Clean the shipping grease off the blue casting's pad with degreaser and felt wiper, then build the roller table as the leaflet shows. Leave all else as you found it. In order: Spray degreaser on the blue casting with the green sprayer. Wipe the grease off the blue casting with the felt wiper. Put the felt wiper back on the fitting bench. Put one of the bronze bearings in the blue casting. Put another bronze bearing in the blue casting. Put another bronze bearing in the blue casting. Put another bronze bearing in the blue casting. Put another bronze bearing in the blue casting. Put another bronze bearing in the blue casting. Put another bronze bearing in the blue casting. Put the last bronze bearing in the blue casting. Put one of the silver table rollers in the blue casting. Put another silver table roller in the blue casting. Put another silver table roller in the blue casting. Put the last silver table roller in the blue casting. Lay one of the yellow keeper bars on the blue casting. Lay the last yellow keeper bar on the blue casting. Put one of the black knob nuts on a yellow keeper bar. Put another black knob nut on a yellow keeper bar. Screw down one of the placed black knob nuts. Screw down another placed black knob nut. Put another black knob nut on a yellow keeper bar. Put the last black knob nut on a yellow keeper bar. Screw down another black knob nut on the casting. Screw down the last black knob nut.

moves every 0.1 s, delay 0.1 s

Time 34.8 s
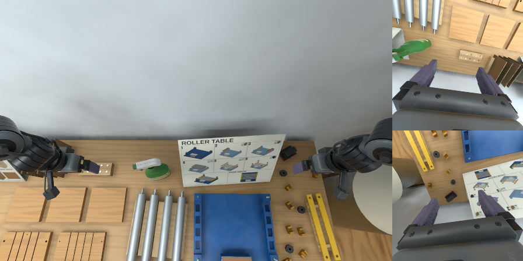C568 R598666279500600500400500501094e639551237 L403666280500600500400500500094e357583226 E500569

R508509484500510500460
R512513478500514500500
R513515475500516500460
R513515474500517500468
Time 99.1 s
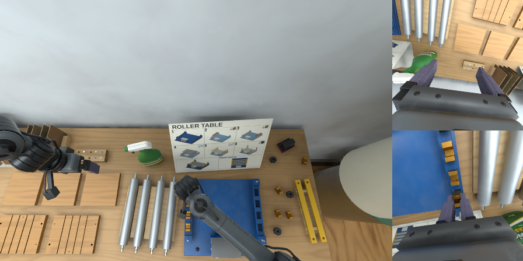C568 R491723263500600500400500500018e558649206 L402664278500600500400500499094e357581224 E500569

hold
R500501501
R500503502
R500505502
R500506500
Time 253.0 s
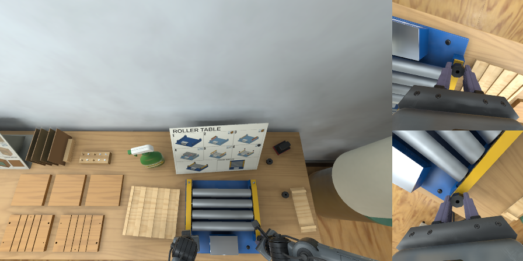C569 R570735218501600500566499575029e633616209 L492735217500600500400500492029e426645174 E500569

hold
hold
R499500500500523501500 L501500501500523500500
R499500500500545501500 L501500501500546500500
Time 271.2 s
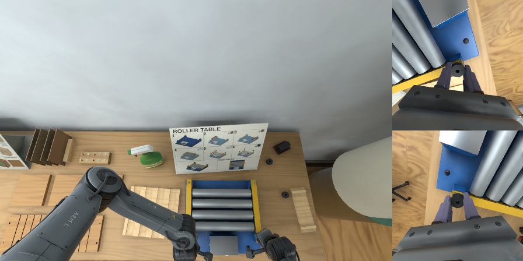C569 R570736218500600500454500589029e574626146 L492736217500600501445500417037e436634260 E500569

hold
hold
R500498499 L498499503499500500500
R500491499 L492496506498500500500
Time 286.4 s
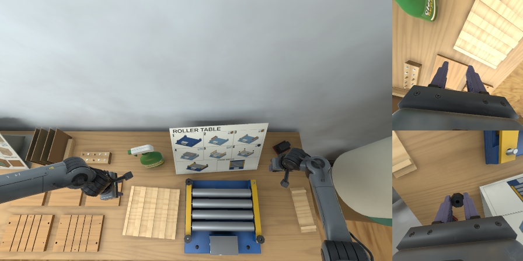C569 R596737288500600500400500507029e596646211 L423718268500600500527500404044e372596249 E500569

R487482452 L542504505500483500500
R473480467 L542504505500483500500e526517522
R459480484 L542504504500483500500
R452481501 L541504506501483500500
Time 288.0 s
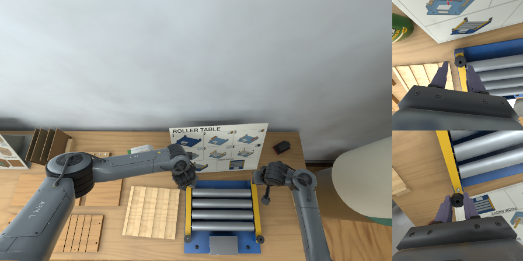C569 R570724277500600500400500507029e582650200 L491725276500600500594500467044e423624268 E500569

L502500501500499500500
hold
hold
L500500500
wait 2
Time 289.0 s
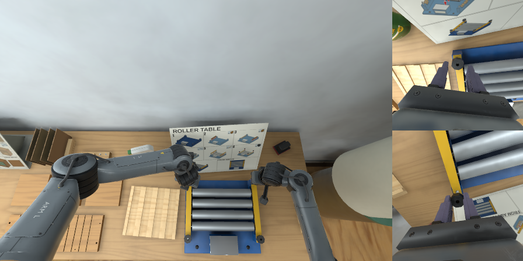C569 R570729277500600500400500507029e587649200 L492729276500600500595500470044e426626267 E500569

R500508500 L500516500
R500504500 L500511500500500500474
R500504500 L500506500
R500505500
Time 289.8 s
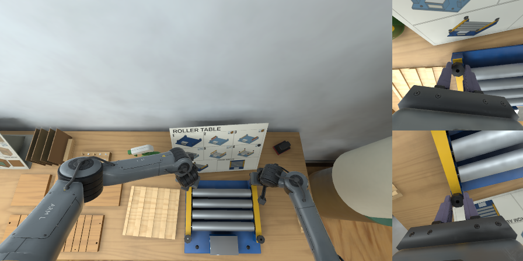C569 R570734277500600500400500507029e590648201 L492734276500600500595500470029e428628266 E500569

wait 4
R500500500
hold
hold
hold
R500501500500522499500 L501500500500521500500
R500501500500545499500 L501500500500543500500
R500501500500553500500 L501500500500551500500
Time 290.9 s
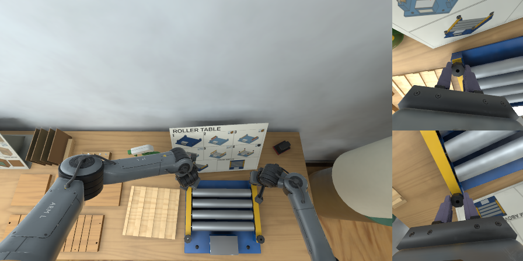C569 R570734277500600500404500529029e588649200 L492734276499600500586501450029e428626267 E500569

R500501500500554500500 L501500500500551500500
R500501500500554500500 L501500500500551500500
R500501500500554500500 L501500500500552500500
R500501500500554500500 L501500500500551500500
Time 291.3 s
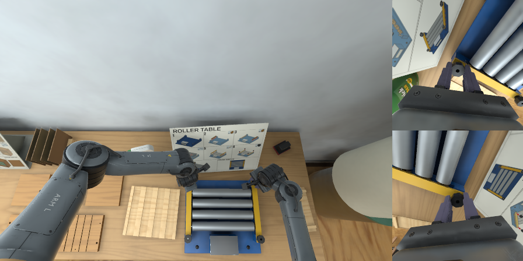C569 R570734277500600500465500594029e572651192 L492734276500600500516500401029e434617275 E500569

R500501500500554500500 L501500500500551500500
R500501500500553500500e483500498 L501500500500551500500e511489507
R500501500500553500500 L501500500500551500500
R500501500500554500500 L501500499500551500500
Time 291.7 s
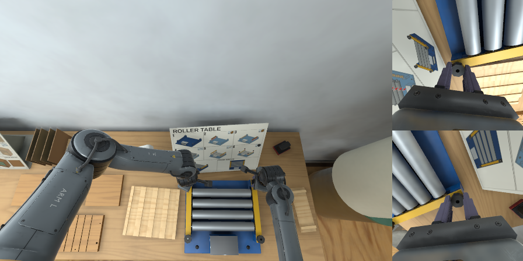C569 R570734277500600500534500594029e565651191 L492734276500600501451500413029e438613278 E500569

R500501500500554500500 L501500499500548500511
R500501500500554500500 L501500499500533500500
R500501500500554500500e482500506 L501500499500516500500
R500501500500554500500
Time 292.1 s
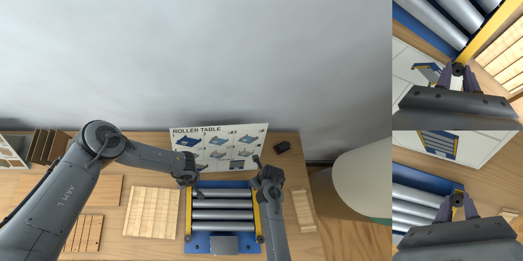C569 R570734277500600500595500531029e555651192 L492734276500600500410501457040e445607282 E500569

R500501500500550500511 L499500501
R500501500500534500500e487499507
R500501500500517501500 L500500500500500500500
hold
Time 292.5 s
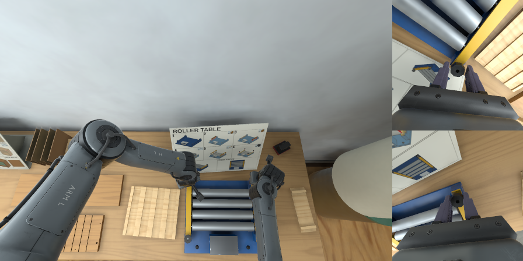C569 R570735277500600500598500479034e549651195 L492734276500600500409501458040e445606282 E500569

R500501500500502500500
hold
hold
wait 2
R500500500500477500500 L500500500500477500500
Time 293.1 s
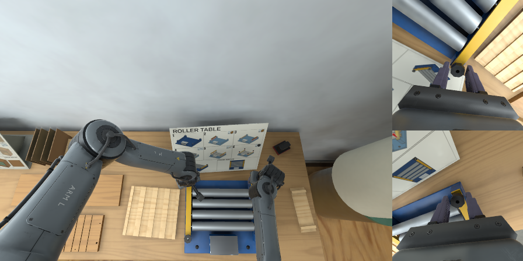C569 R570735277500600500597500477040e549651196 L492734276500600500409500458040e445606282 E500569

R500500500500454500500 L500500500500454500500
R501500499500446500500 L500501500500446500500
R500500500500446500500e521501491 L500501501500446500500
R500500501500446500500 L500500500500446500500
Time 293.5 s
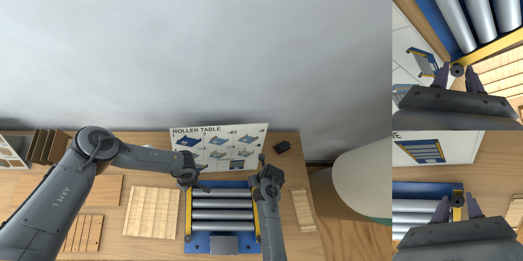C569 R570735277500600500591500542040e558652192 L492734276500600500454500411040e437614278 E500569

R500500500500446501500 L500500500500446500500
R500500499500446501500 L500500500500446500500
R500500499500447500500e520499500 L500500500500446500500
R500500500500447500500 L500500500500446500500
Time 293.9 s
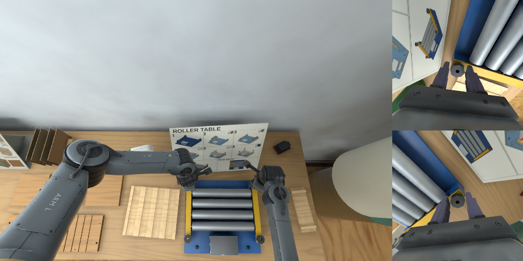C569 R570735277500600500540500592040e563651191 L492734276500600500524500403040e432620273 E500569

R500500501500446501500 L500501500500446500500
R500500501500446501500e522500507 L500501500500446500500
R500500500500447500500 L500500500500446500500
R501500500500447500500 L501500500500446500500
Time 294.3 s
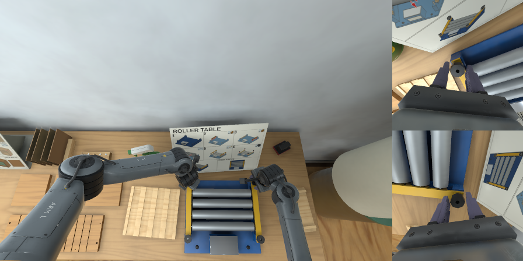C569 R569735277501600500459500591040e573651193 L492734276500600500588500453040e428628266 E500569

R500500501500446501500 L500500500500446501500
R500500500499446500500e531494517 L500500500500446501500
R500500501499447500500 L501500500500446500500
R500500500500447501500 L500500500501446500500
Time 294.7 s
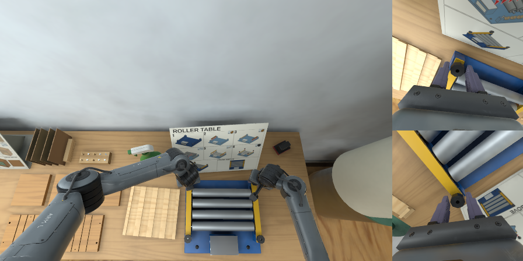C569 R570734277501600500405501531040e586649199 L492734276500600499594501533040e426634257 E500569

R499500500500447501500 L500500499501446500500
R500500500500446500500 L501501499500446500500
R500500500500446500500 L500501501500446500500
R500500500500447500500 L501500501500447500500
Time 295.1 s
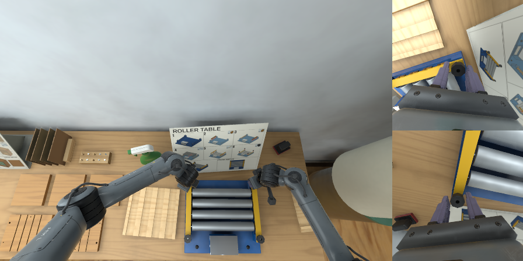C569 R570735277501600501418501443040e604642210 L492734276500600500529500596040e425643244 E500569

R500500500499447500500 L500500499500447500500
R500500500499446500500 L500500500500446500500
R500500500500446501500 L500500500500446500500
R500500500500446501500 L501500500500446500500
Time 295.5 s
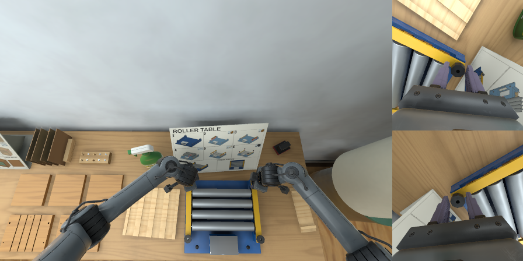C569 R570735277500600500487500401040e612636219 L492734276501600500449501586040e428649231 E500569

R500500500500446500500 L500500500500446500500
R499500500500446500500 L500500500501446501500
R500500500500446500500 L500500500501447501500
R500500501500446500500 L501500500500447500500
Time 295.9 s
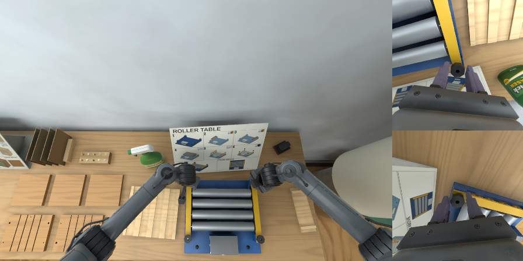C569 R569735277500600500556500417040e616632225 L492734276500600500405500530040e432651221 E500569

R500500501500450500480 L500499500500450500480
R500500500500466500500 L500500500501466500500
R500499499500483501500 L500500500501484500500
hold
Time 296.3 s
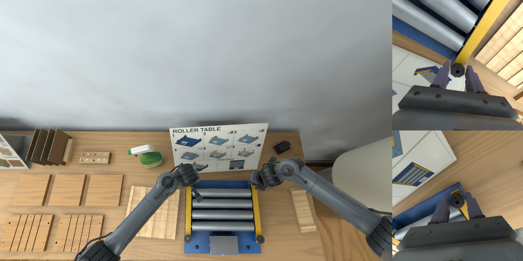C569 R570735277500600500596500472040e618628232 L492734276500600500408500462040e435653212 E500569

R500500500500499500500 L500500501500499500500
hold
hold
hold
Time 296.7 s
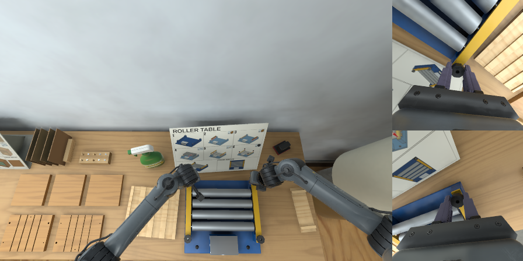C569 R570735277499600500597501478029e619627232 L492734276500600500410500457029e435653212 E500569

hold
R500500500500523500500 L500500501500524500500
R500500500500546500500 L500500501500547500500
R500500500500554500500 L500500501501554500500
R500500500500555500500 L501500501501555500500e489495527
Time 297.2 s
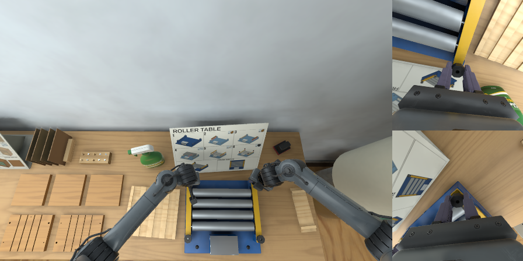C569 R570735277499600501571501430029e617630227 L492734276500600500401500511029e433652217 E500569

R500500500500555500500e489514482 L501500501500555500500
R500500500500554500500 L501500501500555499500
R500500500500554500500 L502500501500556499500
R500500500500554500500 L502500500500556500500
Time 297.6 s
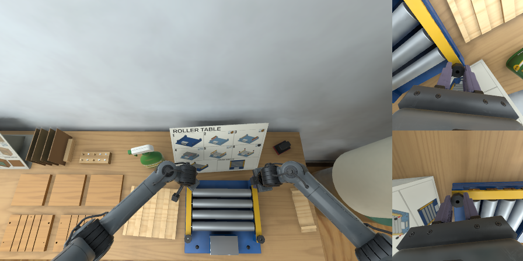C569 R570735277500600501496501400029e612636219 L492734276500600500441500581029e429649230 E500569

R500500500500554500500 L502500500500555499500
R500500500500554500500 L502500500500556499500
R500500500500554500500 L502500500500556500500
R500500500500555500500 L502500499500555500500
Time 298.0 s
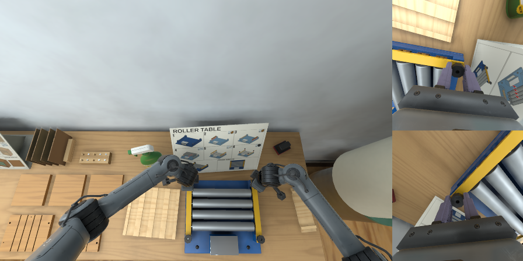C569 R570735277500600501424501436029e605642211 L492734276500600500520500598029e426643243 E500569

R500500500500555500500 L502500499500555500500
R500500500500554500500 L502500499499555500500
R500500500500554500500 L502500499499555500500
R500501500500554500500 L501500498500555500500
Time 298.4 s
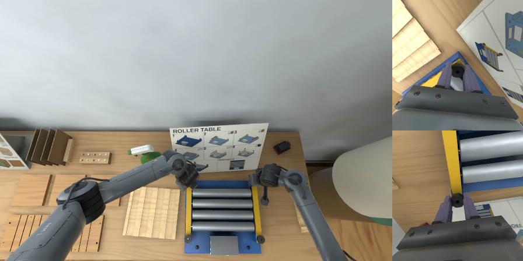C569 R570735277501600500401501513029e591648202 L492734277500600500586500551029e425637254 E500569

R500501500500554500500 L501500498500555500500
R500501500500555500500 L501500498499555500500
R500501500500555500500 L501500498499555500500
R500501500500554500500 L500500498500554500500
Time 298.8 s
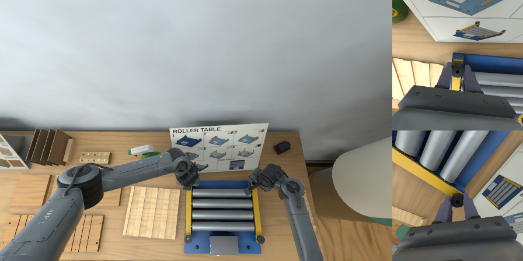C569 R570735277501600500435501576029e580650196 L492735277500600500598500480029e426631261 E500569

R500501500500554500500 L500500498500554500500
R500501500500555500500 L500500498500555500500
R500501500500555500500 L499500499500554500500
R500501500500554500500 L499500499500554501500
